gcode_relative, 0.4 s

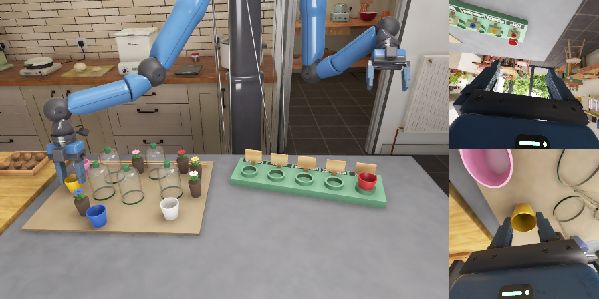R 332 -740 944, 17 -6 -98, 35 94 0, 50. L 462 283 1162, 64 -37 -67, 50 87 0, 94. Base. Camera 1232 -470 1487, -84 22 -50, 27 96 -4

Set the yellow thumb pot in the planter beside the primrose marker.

T1 G91 G1 X1.0 Y4.1 Z32.2 A0.0 B0.0 C0.0 S45.4
